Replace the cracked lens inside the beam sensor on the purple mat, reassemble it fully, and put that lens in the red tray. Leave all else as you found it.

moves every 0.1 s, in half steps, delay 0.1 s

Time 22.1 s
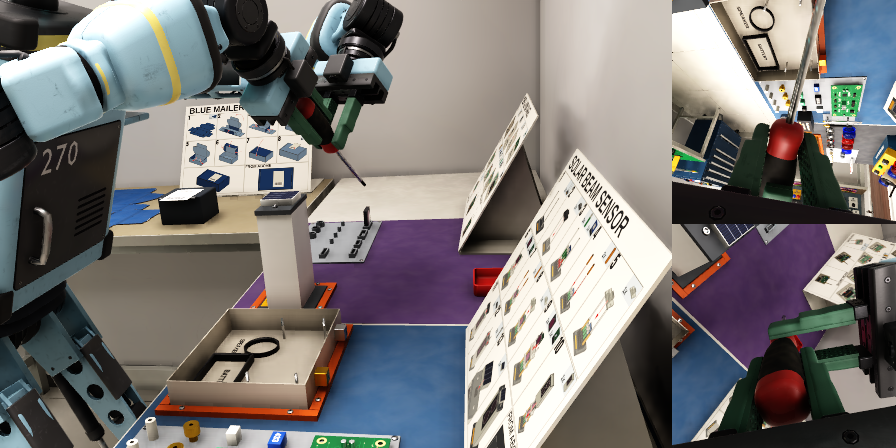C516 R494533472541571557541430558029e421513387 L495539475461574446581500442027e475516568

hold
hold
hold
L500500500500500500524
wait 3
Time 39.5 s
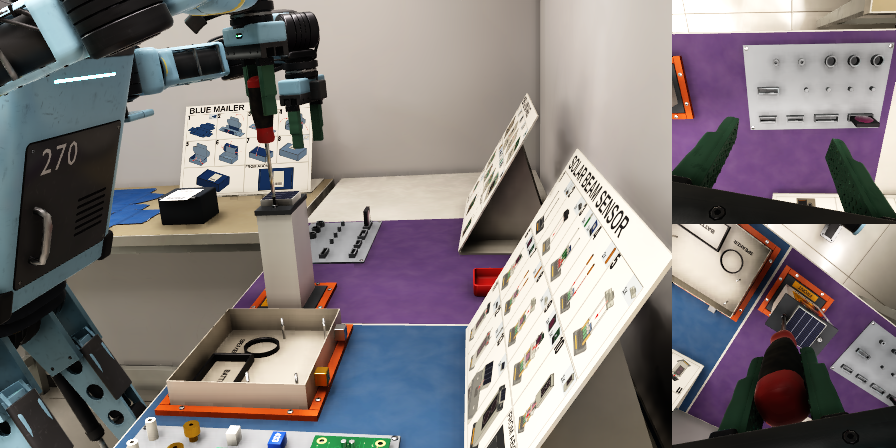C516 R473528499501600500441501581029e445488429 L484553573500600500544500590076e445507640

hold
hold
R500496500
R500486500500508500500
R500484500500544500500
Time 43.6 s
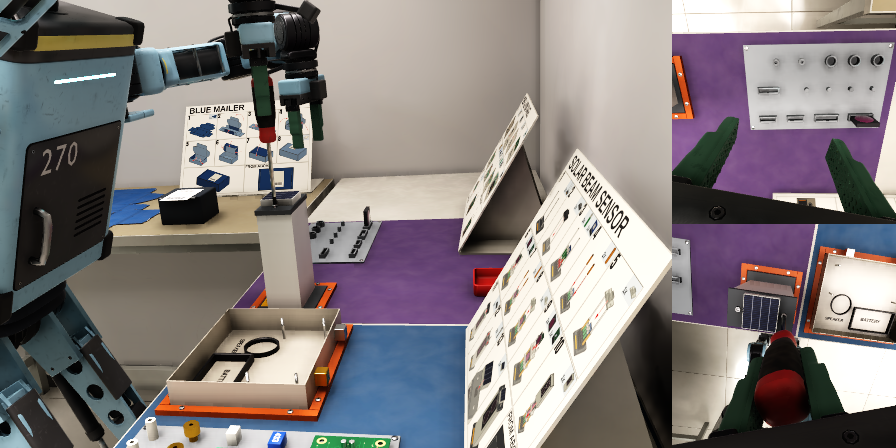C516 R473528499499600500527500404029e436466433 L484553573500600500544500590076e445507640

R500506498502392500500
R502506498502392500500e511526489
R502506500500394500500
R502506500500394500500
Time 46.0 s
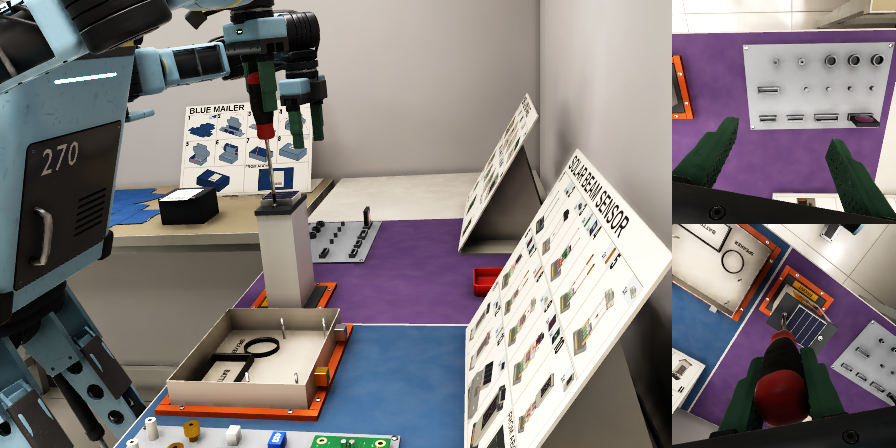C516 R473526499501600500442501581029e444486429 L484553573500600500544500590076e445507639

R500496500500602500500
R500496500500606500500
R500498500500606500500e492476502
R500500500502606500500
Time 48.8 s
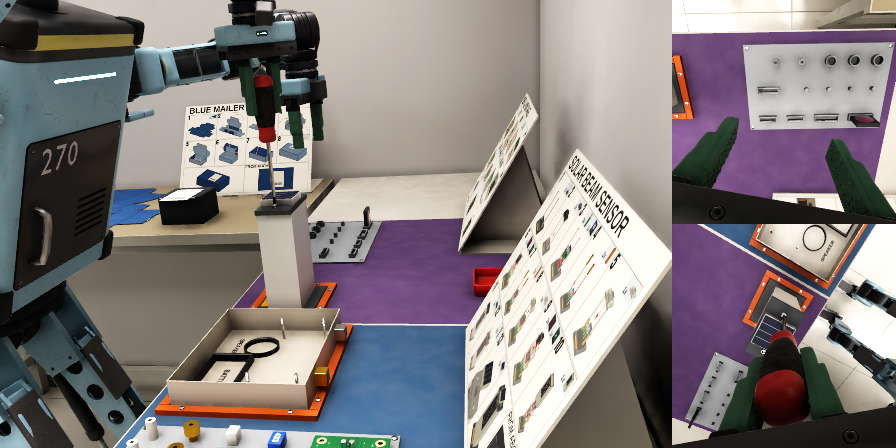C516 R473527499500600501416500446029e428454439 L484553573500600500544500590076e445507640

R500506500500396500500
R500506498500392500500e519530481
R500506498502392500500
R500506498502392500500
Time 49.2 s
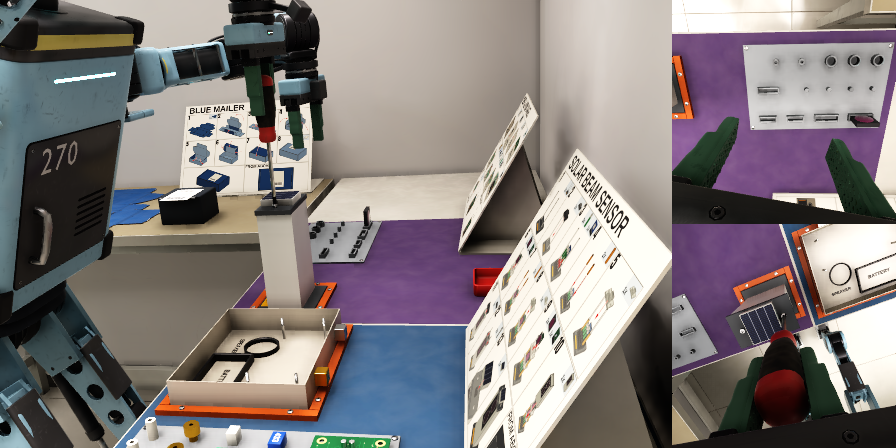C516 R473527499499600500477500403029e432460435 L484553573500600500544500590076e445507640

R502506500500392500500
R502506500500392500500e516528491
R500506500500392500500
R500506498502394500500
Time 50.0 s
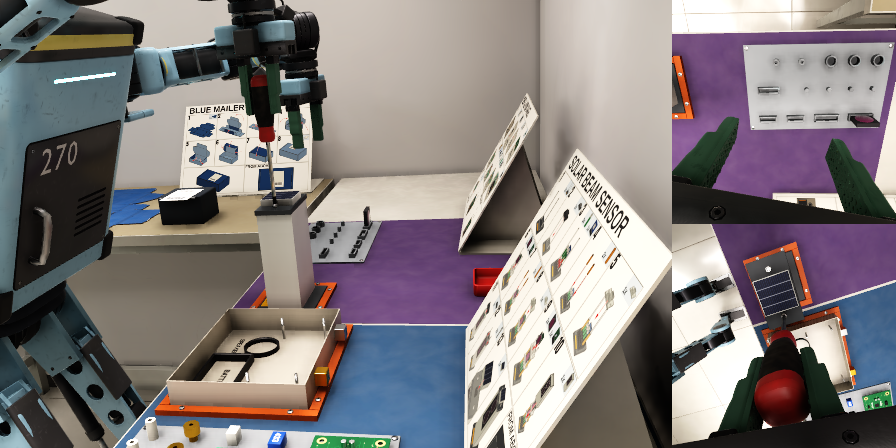C516 R473527499500600499596500471029e439473431 L484553573500600500544500590076e445507640

R500506500500392500500
R500506500500392500500
R502506500500392502500e508522496
R502506500500392502500
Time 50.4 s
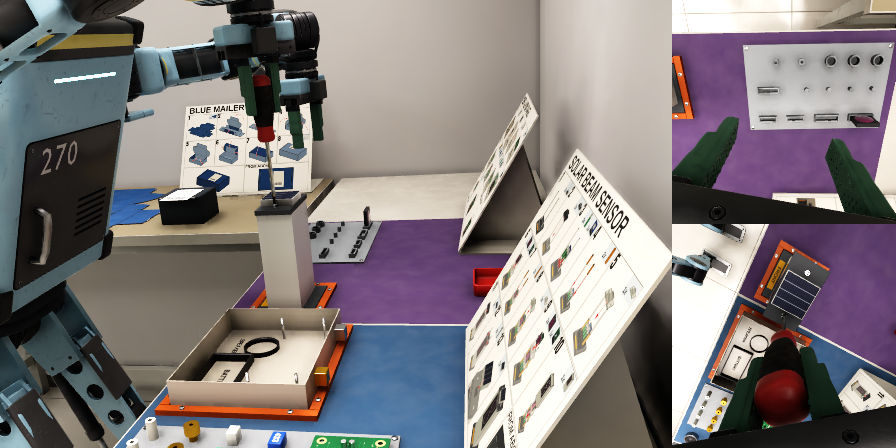C516 R473527499501600498587500550029e441478430 L484553573500600500544500590076e445507640

R500506500500392500500
R500506500500394500500
R500506500500394500500
R502506500500392500500e506520496
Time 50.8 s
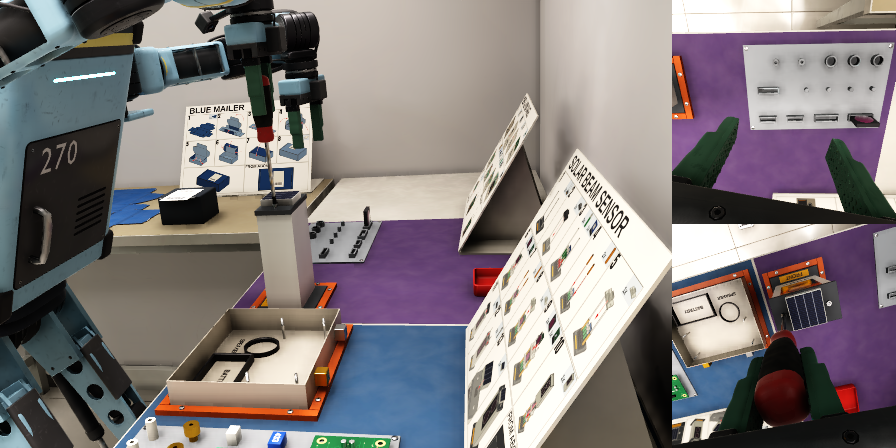C516 R473528499502600499514501599029e443482429 L484553573500600500544500590076e445507639

R502506500500392500500
R502506500500400500500
R500506500500438500500
R500506498500478500500
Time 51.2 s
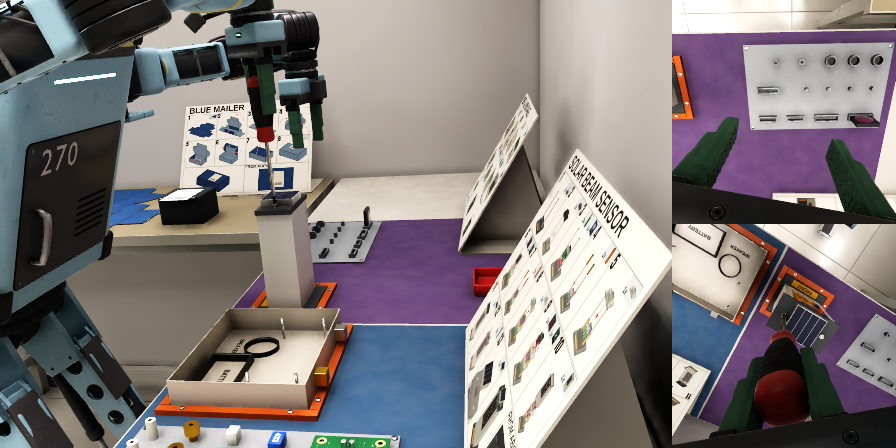C516 R473528499501600500444501583029e444487429 L484553573500600500544500590076e445507639

hold
hold
R502494500
R502486500500506502500
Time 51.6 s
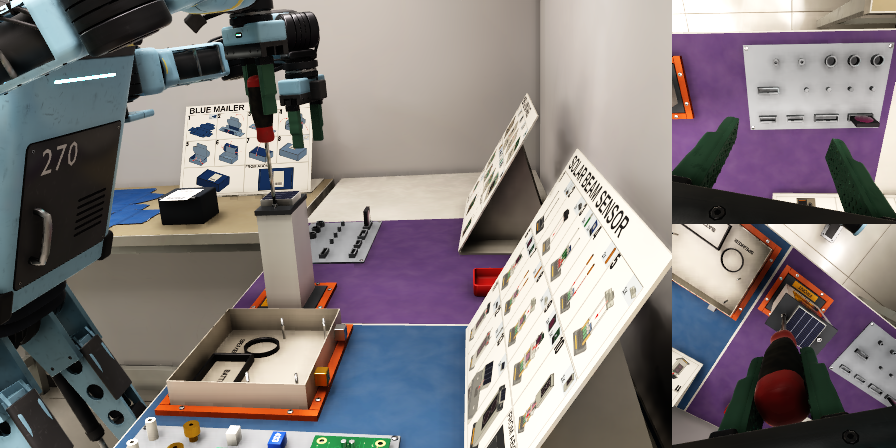C516 R473528499502600500440501580029e444487429 L484553573500600500544500590076e445507640

R500486500500544500500
R500492500500586500500e492476500
R500496500500602500500e492474502
R500496498500604500500
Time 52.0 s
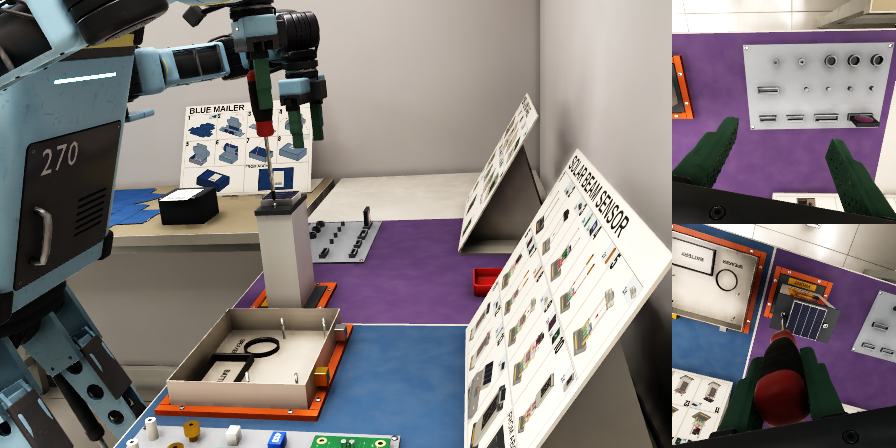C516 R473525499501600500480501598029e444484429 L484552573500600500544500590076e445507640

R500500500500604502500
R500498500500606500500
R498500500500606500500e490474500
R500500500500606500500
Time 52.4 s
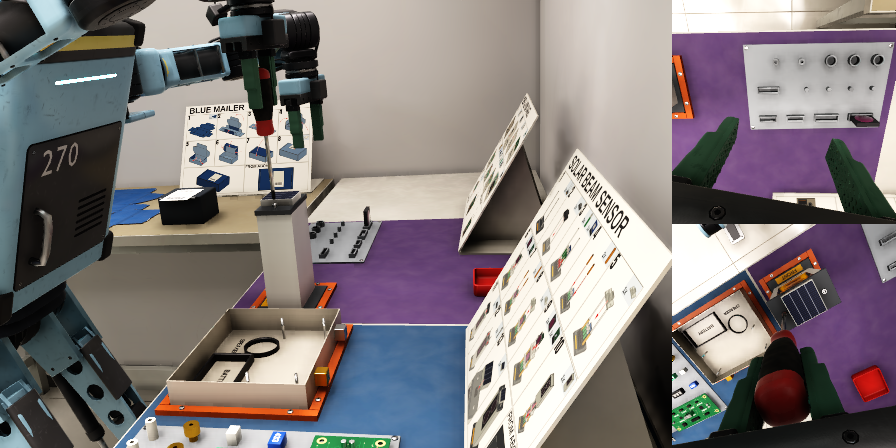C516 R473525499501600499557501582029e442480430 L484553573500600500544500590076e445507640

R500500500500606500500
R500502500500606500500
R500498500500606500500e488476501
R500498500500606500500
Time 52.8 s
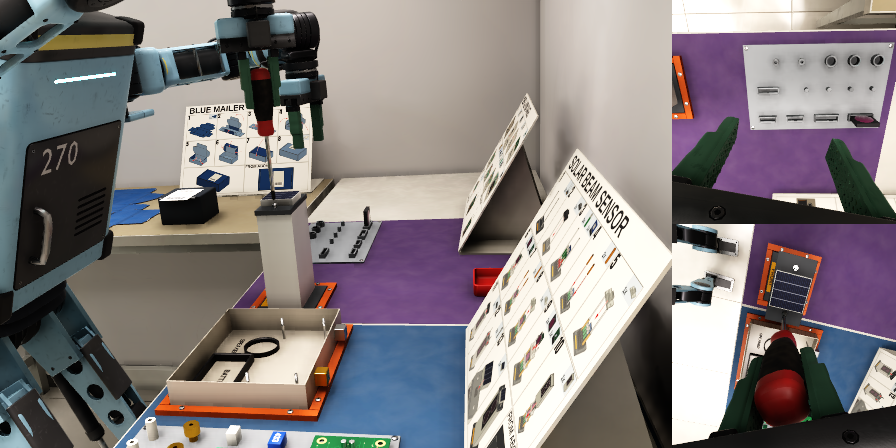C516 R473525499500600498599501516029e440475431 L484553573500600500544500590076e445507640

R498500500500604500500
R500500500500604500500e486472507
R500500500500606500500
R500500500500606500500
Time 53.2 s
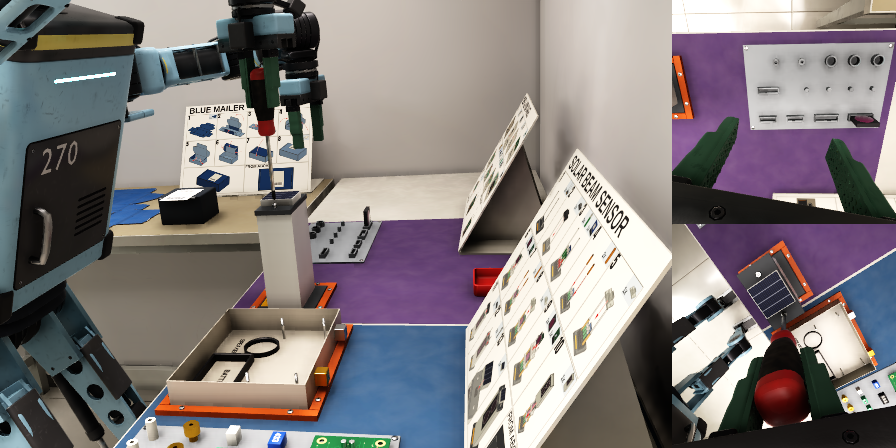C516 R473525499499600499580500440029e437469432 L484553573500600500544500590076e445507639

R500500500500606500500
R500498500500606500500e483468513
R500498500500606500500
R500500500500604500500
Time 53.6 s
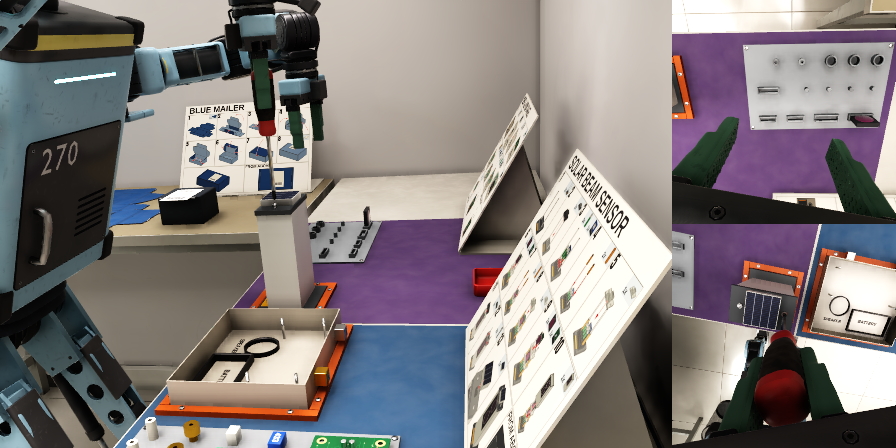C516 R473525499499600500511500401029e434463433 L484553573500600500544500590076e445507640

R500502500500604500500
R500502500500606500500e479468521
R500502500500606500500
R500502500500598500500
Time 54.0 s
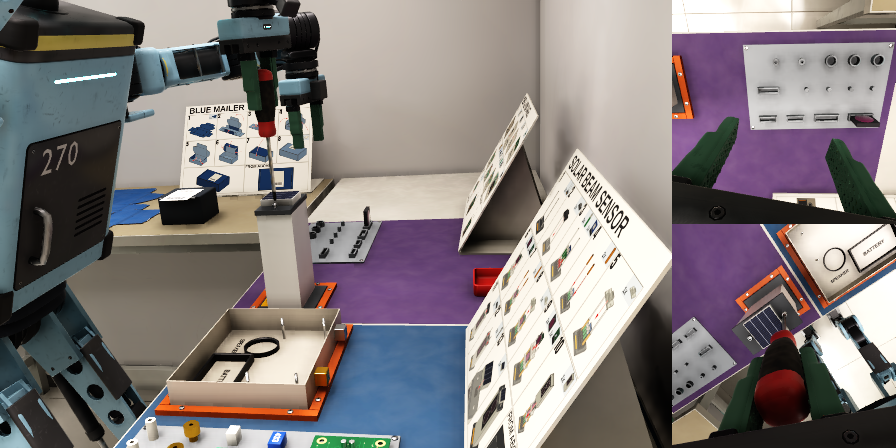C516 R473525499500600501444501417029e430457436 L484553573500600500544500590076e445507639

R500502502500560502500
R500504500500520502500e504502502
R502510498e510512492
R500512500500492500500e511516489
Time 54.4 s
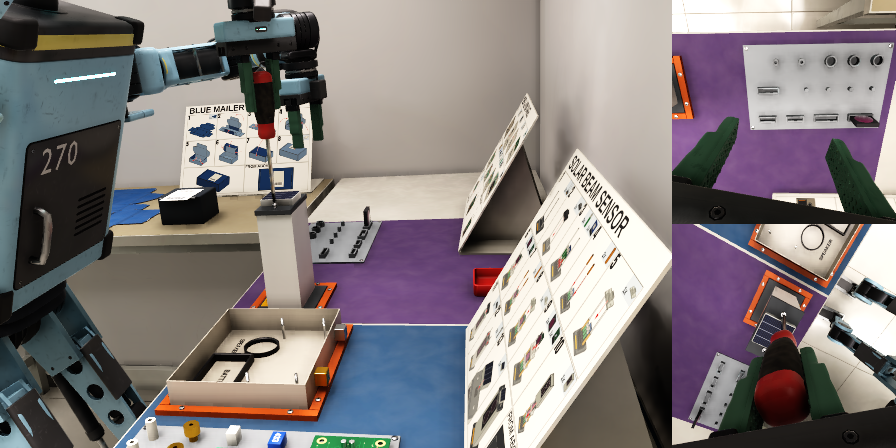C516 R473526499500600501412500452029e428453439 L484552574500600500544500590076e445507640

R498510500500456500500e517524485
R500506500500416498500
R500506500500396500500
R500506500500392500500
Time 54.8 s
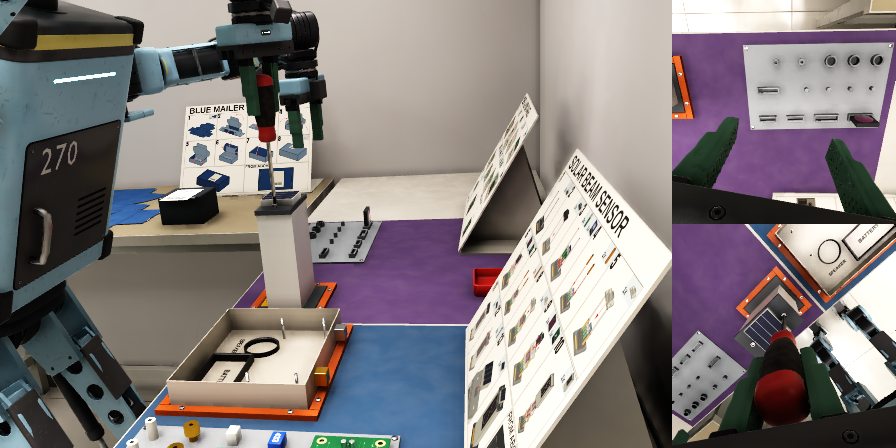C516 R473527499499600501440500420029e431458436 L484553573500600500544500590076e445507640

R500506498502392500500
R500506498502394500500e517530487
R500506500500394500500
R502506500500392500500
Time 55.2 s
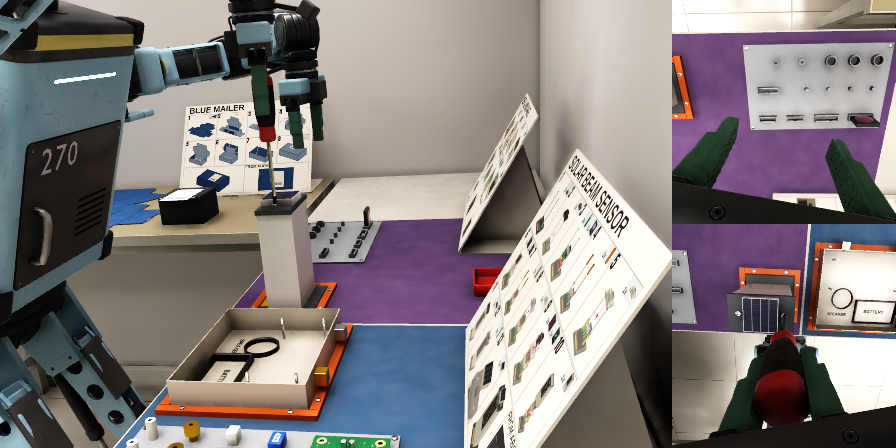C516 R473527499499600500516500401029e435465433 L484553573500600500544500590076e445507640

R502506500500392500500
R502506498502392500500e514526493
R500506498502392500500
R500506500500394500500
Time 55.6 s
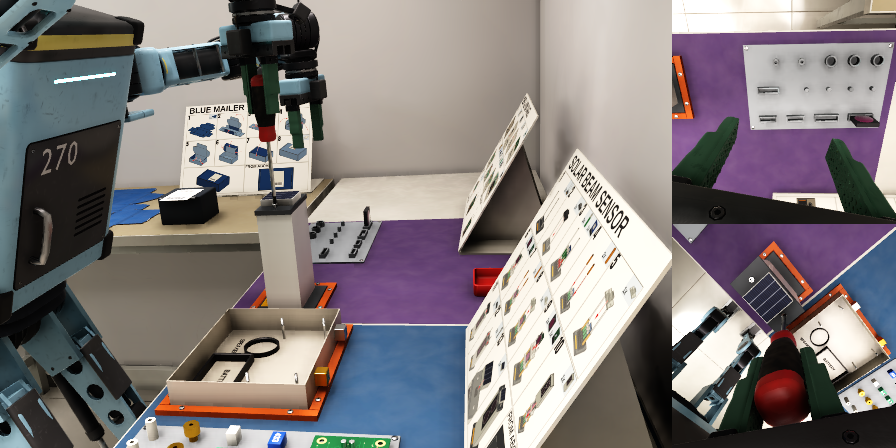C516 R473527499499600499577500436029e438471431 L484553573500600500544500590076e445507640

R500506500500396500500e510522496
R502506500500396500500e506512500
R500506500500394500500
R500506500500394500500
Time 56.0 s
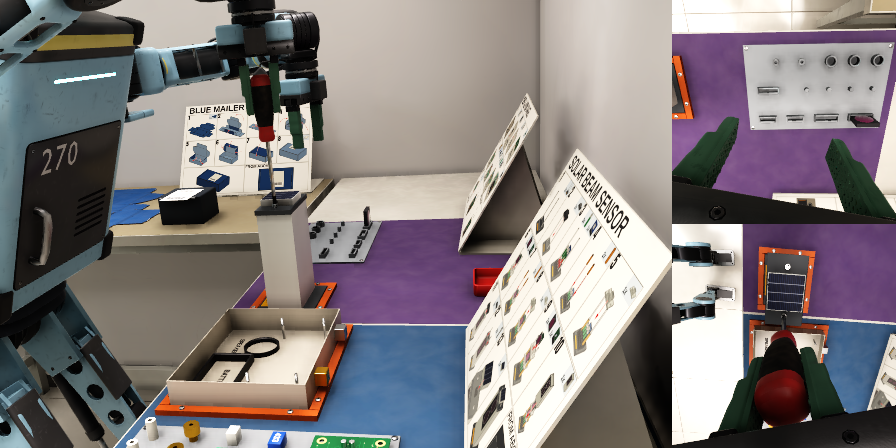C516 R473527499500600499600500510029e440475430 L484553573500600500544500590076e445507639

R502506500500394500500
R502506500500392500500e508522496
R500506500500392500500
R500506500500392500500
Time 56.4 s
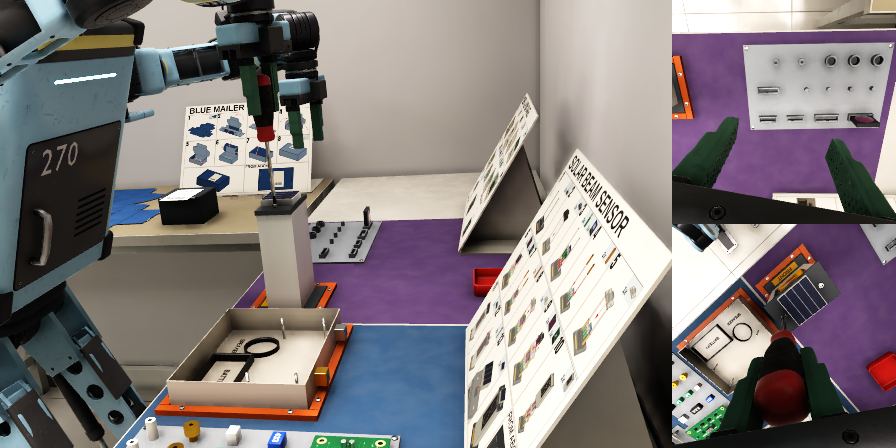C516 R473527499501600499554500584029e442480430 L484553573500600500544500590076e445507639

R502506500500394500500
R502506500500392500500e506518498
R502506500500392500500
R500506500500398500500
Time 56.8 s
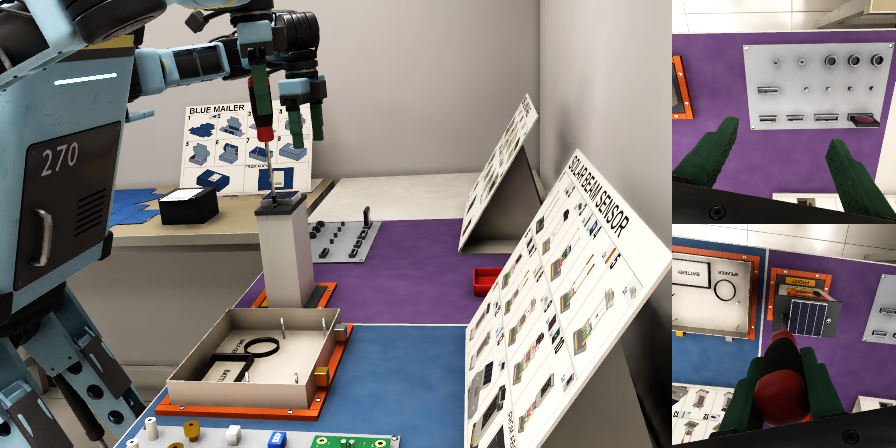C516 R473527499501600500476501597029e443484429 L484553573500600500544500590076e445507640

R500506500500434500500
R500506500500474500500
hold
hold
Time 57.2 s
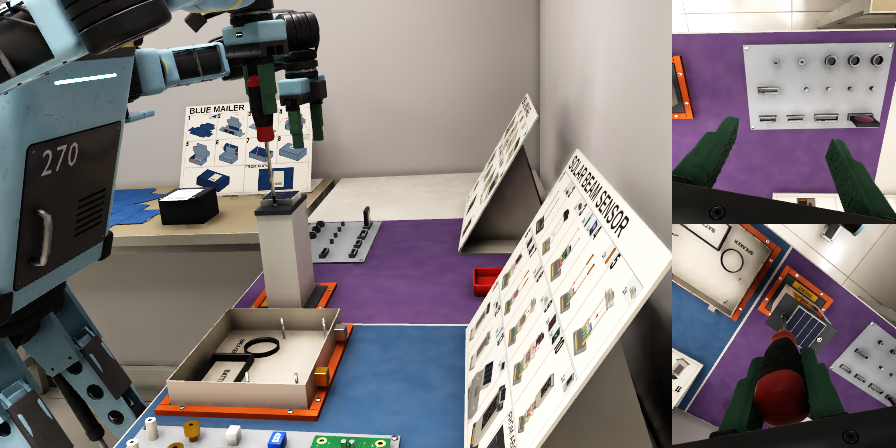C516 R473527499501600500440501580029e444487429 L484553573500600500544500590076e445507640

R502496500
R502486500500506500500
R500484500500544500500
R498492500500584500500
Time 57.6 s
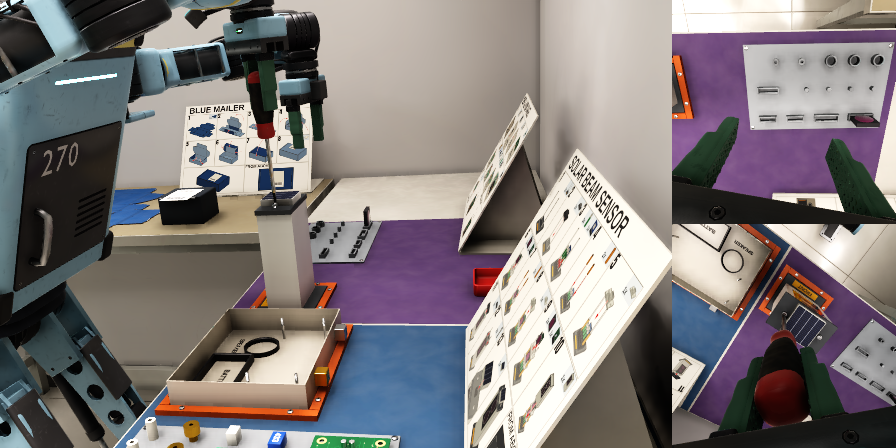C516 R473526499501600500442501581029e444486429 L484553573500600500544500590076e445507640

R500498500500602500500e492478500
R500498500500606500500
R500498500502606502500
R500500498502604502500e492476502
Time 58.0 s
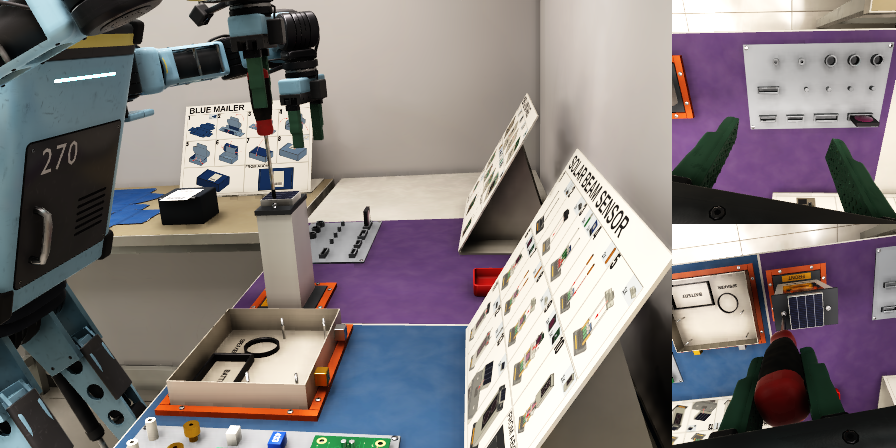C516 R473525499501600499520501598029e443481430 L484553573500600500544500590076e445507640

R500498498500604500500
R500498500500606500500
R500500502500606500500
R500500500500606500500
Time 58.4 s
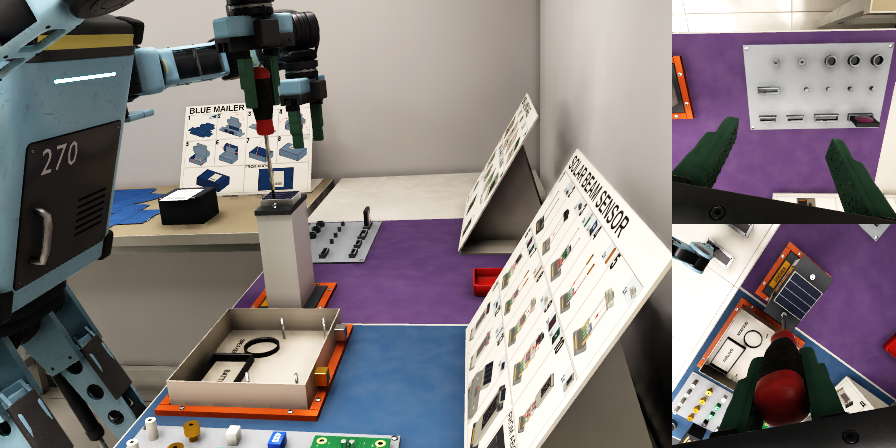C516 R473525499500600499584500554029e441477430 L484553573500600500544500590076e445507639

R500500500500606500500e486470505
R500500500500604500500
R498498500500604500500
R500500500500606500500
